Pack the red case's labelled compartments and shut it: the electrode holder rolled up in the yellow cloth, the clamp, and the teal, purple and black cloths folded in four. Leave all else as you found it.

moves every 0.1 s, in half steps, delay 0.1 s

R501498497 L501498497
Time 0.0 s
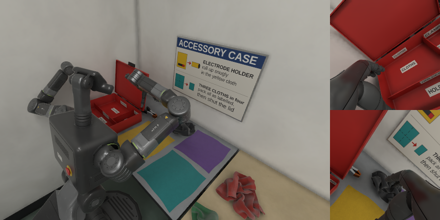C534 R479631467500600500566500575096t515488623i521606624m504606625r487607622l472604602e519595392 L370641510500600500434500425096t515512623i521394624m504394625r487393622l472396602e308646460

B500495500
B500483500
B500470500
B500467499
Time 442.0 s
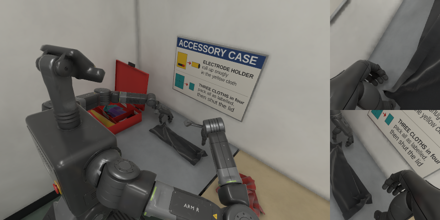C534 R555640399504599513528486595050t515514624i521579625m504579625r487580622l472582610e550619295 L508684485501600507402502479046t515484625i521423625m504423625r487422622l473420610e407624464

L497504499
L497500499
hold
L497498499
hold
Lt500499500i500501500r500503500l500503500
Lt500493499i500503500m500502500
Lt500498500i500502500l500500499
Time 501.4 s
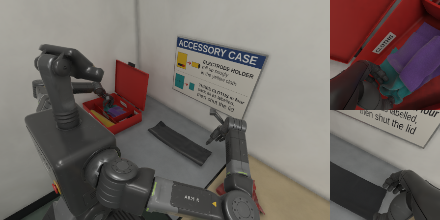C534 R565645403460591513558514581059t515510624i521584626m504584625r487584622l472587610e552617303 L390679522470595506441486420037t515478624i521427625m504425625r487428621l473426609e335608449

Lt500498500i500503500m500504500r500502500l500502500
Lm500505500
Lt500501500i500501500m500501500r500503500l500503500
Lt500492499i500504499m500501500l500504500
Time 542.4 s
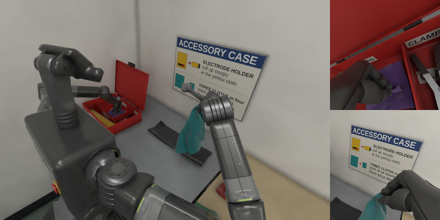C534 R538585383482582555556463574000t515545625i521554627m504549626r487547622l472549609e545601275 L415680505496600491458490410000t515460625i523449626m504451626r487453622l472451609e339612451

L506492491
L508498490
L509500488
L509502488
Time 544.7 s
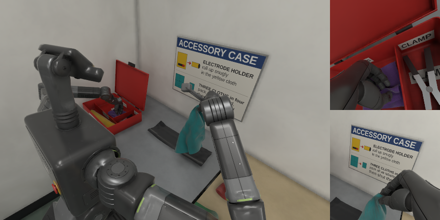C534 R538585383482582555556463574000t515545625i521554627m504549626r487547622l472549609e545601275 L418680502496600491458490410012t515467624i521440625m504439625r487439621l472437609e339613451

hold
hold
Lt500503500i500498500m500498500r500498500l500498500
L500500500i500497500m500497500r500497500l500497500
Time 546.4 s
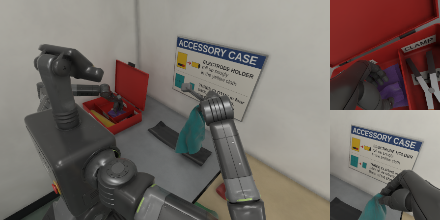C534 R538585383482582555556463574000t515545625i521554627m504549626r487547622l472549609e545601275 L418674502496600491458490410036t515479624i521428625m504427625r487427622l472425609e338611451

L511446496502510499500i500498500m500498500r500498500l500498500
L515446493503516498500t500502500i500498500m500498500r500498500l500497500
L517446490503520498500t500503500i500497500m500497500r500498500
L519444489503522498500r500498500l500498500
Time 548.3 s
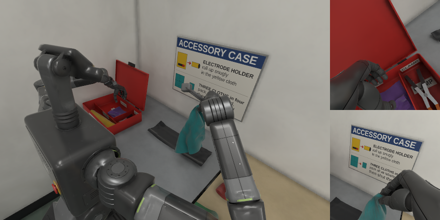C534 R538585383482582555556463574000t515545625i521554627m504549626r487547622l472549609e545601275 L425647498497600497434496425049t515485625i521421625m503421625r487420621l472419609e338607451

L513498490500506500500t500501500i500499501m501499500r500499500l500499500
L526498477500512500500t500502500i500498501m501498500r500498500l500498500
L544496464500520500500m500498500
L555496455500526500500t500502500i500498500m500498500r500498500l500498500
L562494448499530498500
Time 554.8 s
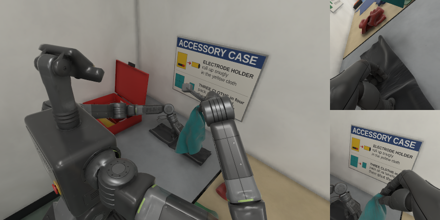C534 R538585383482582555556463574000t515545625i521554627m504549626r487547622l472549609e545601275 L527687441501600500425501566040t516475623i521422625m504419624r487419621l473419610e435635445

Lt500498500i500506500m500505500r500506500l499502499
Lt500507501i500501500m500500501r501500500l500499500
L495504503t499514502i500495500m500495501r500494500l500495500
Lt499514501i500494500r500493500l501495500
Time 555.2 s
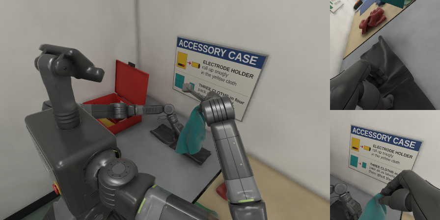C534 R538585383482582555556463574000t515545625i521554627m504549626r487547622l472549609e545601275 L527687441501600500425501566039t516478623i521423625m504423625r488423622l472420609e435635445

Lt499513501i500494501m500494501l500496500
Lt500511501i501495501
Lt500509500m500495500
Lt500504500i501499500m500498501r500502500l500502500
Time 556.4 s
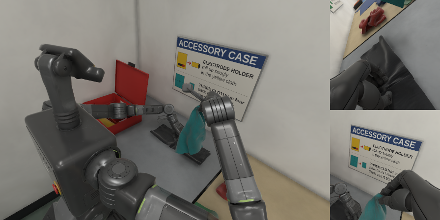C534 R538585383482582555556463574000t515545625i521554627m504549626r487547622l472549609e545601275 L527687441501600500425501566024t516466621i521428624m504427624r487427622l472425609e435636445

L495506503t499514503i500496501m500497501r500496500l500496500
Lt499514502i500495501r500496500l500495500
Lt500511502i500495501m500497501
Lt500509501i500495501m500497501
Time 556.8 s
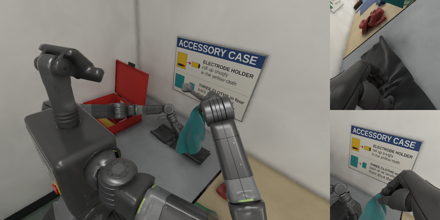C534 R538585383482582555556463574000t515545625i521554627m504549626r487547622l472549609e545601275 L527687441501600500425501566037t515478624i521427625m504425625r487424622l472422609e435635445

Lt500508501i500495501
Lt500505501i500497501m499499501r500501500l500502500
hold
L496506500i500499500l500499500
Lt500499500i500502500m500501500r500505500l500504500
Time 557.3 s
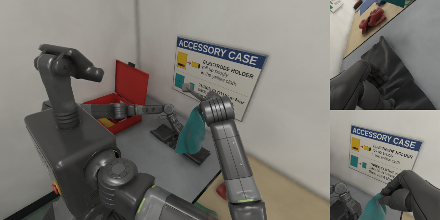C534 R538585383482582555556463574000t515545625i521554627m504549626r487547622l472549609e545601275 L527687441501600500425501566042t515482625i521426626m504425626r487425622l472423609e435635445

Lt501490498i500506499m500503499r500507500l500507500
Lt502482496i500510498m500505499
Lt502480496i500511498m500505499l500504500
Lt501489498r500503500l500503500
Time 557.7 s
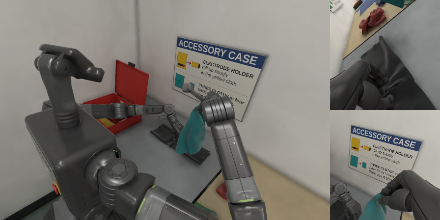C534 R538585383482582555556463574000t515545625i521554627m504549626r487547622l472549609e545601275 L527687441501600500425501566022t516467622i521432624m504429624r488432622l472429609e435635445

Lt500498500i500504500m500503500r500504500l500504500
Lt499503501r500504500l500504500
Lt499504501i500501500r500503500l500504500
Lt499505501i500501500r500502500
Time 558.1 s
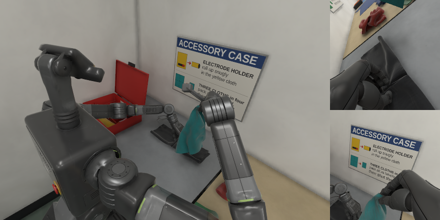C534 R538585383482582555556463574000t515545625i521554627m504549626r487547622l472549609e545601275 L527687441501600500425501566019t516467622i521435625m504432624r488436622l472434609e435635445

Lt500504501r500502500
Lt500504501
Lt500503501i500500501
Lt500503501m500500501
hold
Ll501501500
Lm500501500r500501500
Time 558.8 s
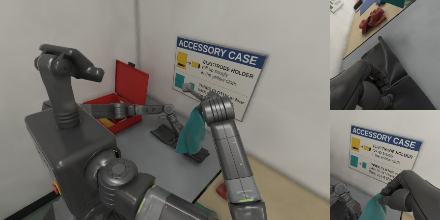C534 R538585383482582555556463574000t515545625i521554627m504549626r487547622l472549609e545601275 L527687441501600500425501566024t515472624i521435625m504432625r488439622l472436609e435635445

Ll500501500
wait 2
Li500499500r500498500l500499500
Lr500496500l500496500
Li500498500m500501500r500495500l500495500
Lt500499500i501500500m500503500r500498500l500498500
Lt500497500i500502500m500501500r500503500l500503500
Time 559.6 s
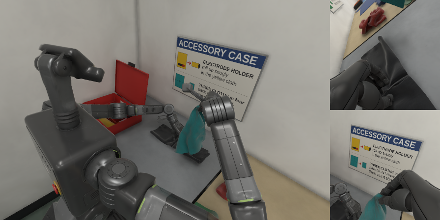C534 R538585383482582555556463574000t515545625i521554627m504549626r487547622l472549609e545601275 L527687441501600500425501566024t515472624i521435625m504432625r488434622l472432610e435635445

Lt501490498i500506499m500503499
Lt502482495i500509498m500504499r500504500l501504500
Lt502483495i500510497m500505499
Lt501488496i500508498m500504499r500502500l500502500
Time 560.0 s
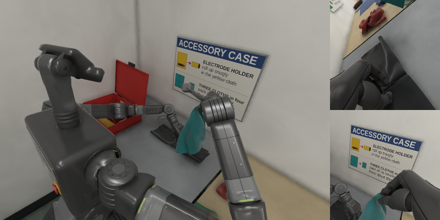C534 R538585383482582555556463574000t515545625i521554627m504549626r487547622l472549609e545601275 L527687441501600500425501566012t516464622i521438625m504435624r488438622l472436610e435635445

Li500507498m500503499r500503500l500502500
Lt500494498m500503499l500503500
L496506500i499508498r500502500
Lt501493498m500503500r500502500
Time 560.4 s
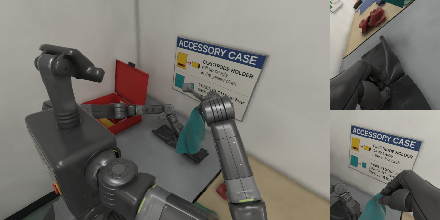C534 R538585383482582555556463574000t515545625i521554627m504549626r487547622l472549609e545601275 L527687441501600500425501566002t516457621i521442624m504440623r488442622l473440610e435636445

Ll500501500
Lt501492497i500508498m500503500r500502500l500502500
Lt501491497i500509497m501503499r500502500
L497506502l500502500
Lm500503499
Lt501490496i500510497r500501500
L495504503
Lm500503499l500501500
Lm501504499r500501500
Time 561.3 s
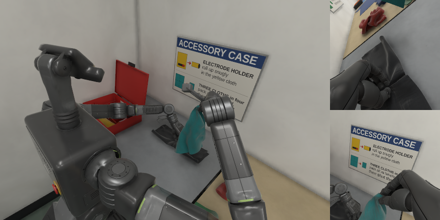C534 R538585383482582555556463574000t515545625i521554627m504549626r487547622l472549609e545601275 L527687441501600500425501566001t517457621i522442625m504441624r488445622l472443610e435635445

L496506500
Lt500489496
Li499511497l500501500
Lr500501500
Li499511496
L498498501500500500500t500488496i499511496m500504499l500501500
L496496500t501487495r500501500
L494492501
L493480500501500502500i499512496m500505498r500501500l500501500
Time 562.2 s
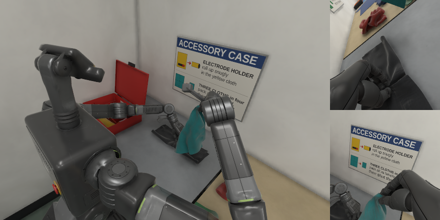C534 R538585383482582555556463574000t515545625i521554627m504549626r487547622l472549609e545601275 L527686441501600499425501566000t517457622i521442626m505442625r488447622l472445610e435635446

L496468500
L497462499
L497462499r500501500
L496462500t500486494i499513495
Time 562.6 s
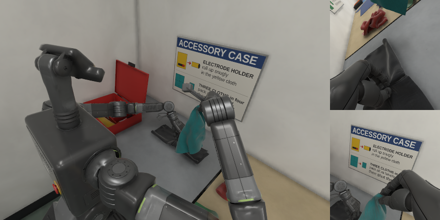C534 R538585383482582555556463574000t515545625i521554627m504549626r487547622l472549609e545601275 L527682441500600500425500566000t517458622i521443626m504443625r488448622l472446610e435633447

L496462500
L496462500
L496462498
L496462498l500501500
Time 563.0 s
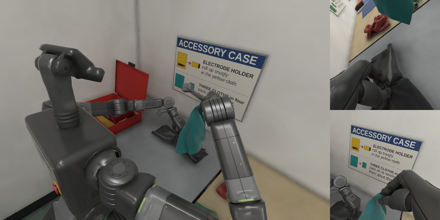C534 R538585383482582555556463574000t515545625i521554627m504549626r487547622l472549609e545601275 L526673441500600500425500566000t517458622i522443626m504443625r488448622l472446610e434630449

L496464500
L496472500
L496480500
hold
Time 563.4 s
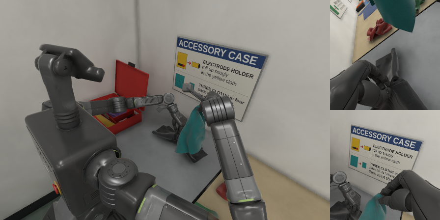C534 R538585383482582555556463574000t515545625i521554627m504549626r487547622l472549609e545601275 L526667441500600500425500566000t517458622i522443626m504443625r488448622l472447610e434628450

hold
hold
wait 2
L497496499
L496494498
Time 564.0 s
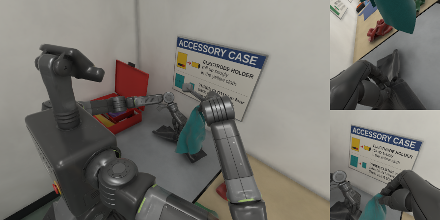C534 R538585383482582555556463574000t515545625i521554627m504549626r487547622l472549609e545601275 L526666441500600500425500566000t517458622i522443626m504443625r488448622l472447610e434628450

hold
hold
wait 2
L498506501
L498518501
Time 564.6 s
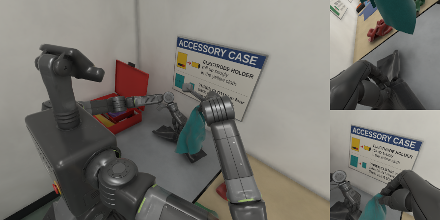C534 R538585383482582555556463574000t515545625i521554627m504549626r487547622l472549609e545601275 L526666441500600500425500566000t517458622i522443626m504443625r488448622l472447610e434628450

L500532500
L501540502
L501544502
L501544502e504512491
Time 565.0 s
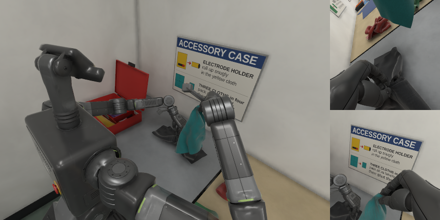C534 R538585383482582555556463574000t515545625i521554627m504549626r487547622l472549609e545601275 L526673441500600500425500566000t517458622i522443626m504443625r488448622l472447610e434630449

L501546502
L501544502
L501536502
L499522503
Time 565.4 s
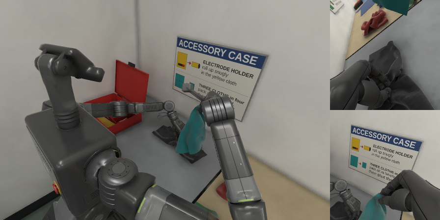C534 R538585383482582555556463574000t515545625i521554627m504549626r487547622l472549609e545601275 L527683442500600500425500566000t517458622i522443626m504443625r488448622l472447610e435633447

L498510501t500491497i499510497m500503499r500499500l500498500
Lt499501500i499503498m500499500r500494500l500495500
Lt498508502i499498499m500497500r500492500l501494500
Lt498509502i499497499r500493500l500493500
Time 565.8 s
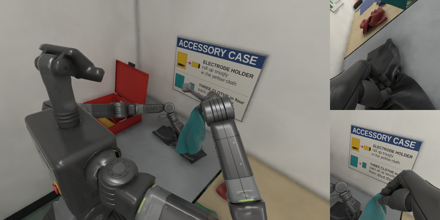C534 R538585383482582555556463574000t515545625i521554627m504549626r487547622l472549609e545601275 L527685442500600500425500566001t516459623i521443626m504442625r488445622l472444609e436634445

Lt499508502l500495500
Lt499508501i500496500m500497500r500496500l500495500
Lt500507500l500496500
L497498499t500506500r500497500
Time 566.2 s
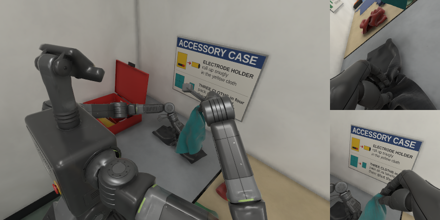C534 R538585383482582555556463574000t515545625i521554627m504549626r487547622l472549609e545601275 L527685442500600500425500566016t514470625i521439625m504438625r488438622l472436610e436634445

Lt500501500i500499501
Lt500501500i500497501m500497501r500497500l500497500
Lr500497500
Lt501500500m500497500
hold
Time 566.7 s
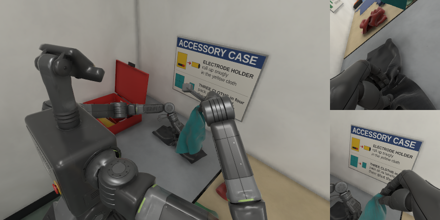C534 R538585383482582555556463574000t515545625i521554627m504549626r487547622l472549609e545601275 L527685442500600500425500566021t515472625i521436626m504436626r488435622l472433610e436634445

Lt500501500i500498500m500498500r500498500l500498500
Lt500503500i500497500m500497500r500497500l500497500
hold
hold
Li500498500m500498500r500499500l500498500
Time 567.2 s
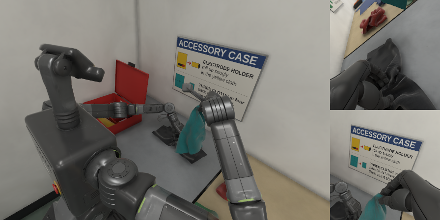C534 R538585383482582555556463574000t515545625i521554627m504549626r487547622l472549609e545601275 L527685442500600500425500566028t515475625i521432626m504432625r487431622l472430610e436634445

Lt500503500i500497500m500497500r500497500l500497500
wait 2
Lt500502500i500498500m500498500r500498500l500498500
Lt500503500i500497500m500497500r500497500l500497500
hold
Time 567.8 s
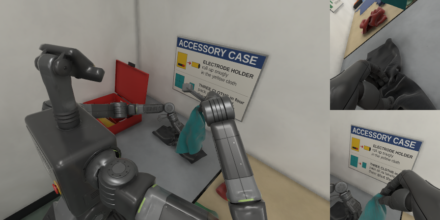C534 R538585383482582555556463574000t515545625i521554627m504549626r487547622l472549609e545601275 L527685442500600500425500566033t515477624i521429626m504429625r487428622l472427610e436634445

hold
Lt500502500i500498500m500498500r500499500l500498500
Lt500503500i500496500m500497500r500497500l500497500
hold
hold
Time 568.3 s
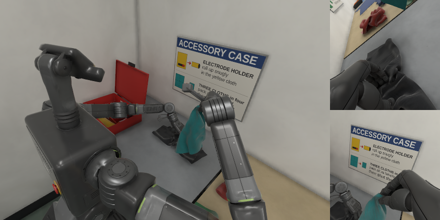C534 R538585383482582555556463574000t515545625i521554627m504549626r487547622l472549609e545601275 L527685442500600500425500566042t515481624i521425626m504425625r487424622l472422610e436634445

Lt500502500m500498500r500498500l500498500
Lt500504500i500497500m500497500r500497500l500496500
Lm500497500
hold
hold
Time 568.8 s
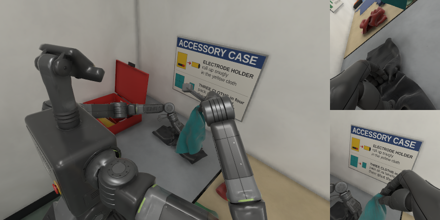C534 R538585383482582555556463574000t515545625i521554627m504549626r487547622l472549609e545601275 L527685442500600500425500566049t515485624i521421626m504421625r487421622l472418610e436634445

L497488499
L496476500
L494462501
L493452500
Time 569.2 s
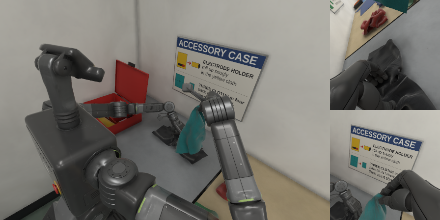C534 R538585383482582555556463574000t515545625i521554627m504549626r487547622l472549609e545601275 L527682442500600500425500566050t514486624i521421626m504421625r487421622l472418610e435634446

L489446497499500498500
L485444495497500495500t501499500i500501500l500501500
L478446495491498489500
L472448491486496485500r500501500e452506529
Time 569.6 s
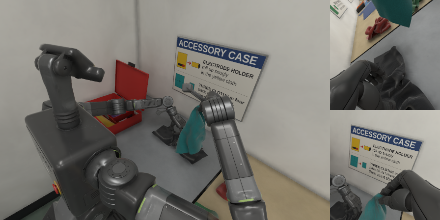C534 R538585383482582555556463574000t515545625i521554627m504549626r487547622l472549609e545601275 L525670441504600497424505565049t515485624i521421626m504421625r487420622l472419610e430632451

L467452492485494483500t500499500m500501500
L468450489484494482500i500501500l500501500
L468452489484496482500t500495499i500503499
L468454489485496483500t500499500i500501500m500501500r500501500
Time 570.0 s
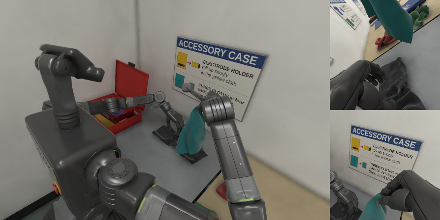C534 R538585383482582555556463574000t515545625i521554627m504549626r487547622l472549609e545601275 L519660438517598487424521561047t515484624i521423626m504422625r487421622l472419610e419635456

L470456490485496483500t500496500i500503500l500501500
L473458490488496484500t500501500i500499500
L477466493490496487500t500501500
L481474495492498491500i500499500
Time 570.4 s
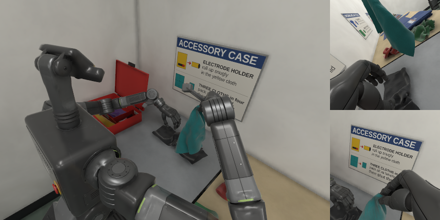C534 R538585383482582555556463574000t515545625i521554627m504549626r487547622l472549609e545601275 L515652436528594480425534557044t515482624i521424625m504422625r487422622l472420610e412637457

hold
L495494499
hold
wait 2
R495498503500494500500 L498496501497500499500m500501500
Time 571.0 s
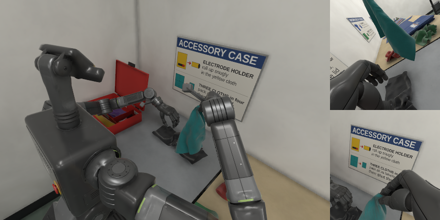C534 R538585383482582555556463574000t515545625i521554627m504549626r487547622l472549609e545601275 L513650436530593478426537555045t515483624i521423625m504422625r487422622l472420610e409638457

R495500503500488500500 L497494499
R496502505500480500500 L497494499497500502500
R497502507500474500500 L495492499495500503500t500499500i500501500r500501500
R495502508500470500500 L496490500495500503500t500499500
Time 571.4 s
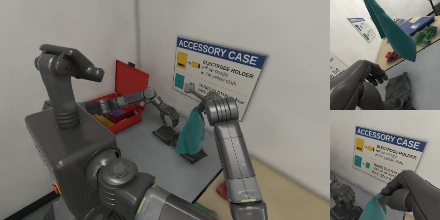C534 R538586384476582552548463579000t514545625i521554627m504549626r487547622l472549609e545602276 L513650436529592476425538555045t515483624i521423625m504423625r487422622l472420610e409638457

R494502509502468499500 L496490500494500501500t500500501
R492504510502468499500 L495490499494500501500t500501500
R494504509500468500500 L493492500495500503500t499500500l501501500
R494504509500466500500 L494490501495500503500t500499500
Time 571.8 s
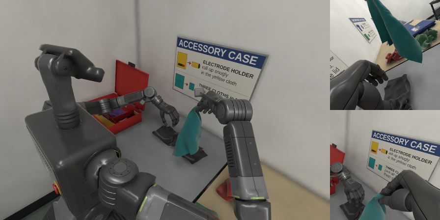C534 R537587386465582546529462588000t514545625i521553627m504549627r487547622l472549609e547604280 L512648435528592472425539553044t515483625i521424625m504423625r487423622l472420610e410638458

R494504509499466498500 L496488500492500502500
R494506509499468498500 L495488499492502502500
R494504509500468500500 L495490499495502503500m500501500r500501500
R494504509500468500500 L495490499495500503500
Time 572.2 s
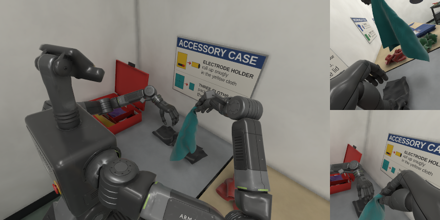C534 R536589387456582536507463593000t514545625i521553627m504549627r487547622l472549609e550607288 L512646435525591467424540552043t515482625i521424625m504423625r487423622l473421610e410637458

R494504509500466500500 L495490499494500501500
R492504510500466500500 L494490501494500501500
R492504510500468500500e510504548 L494492501493500504500i500501500l500501500
R492504510499468498500 L495490499493500504500
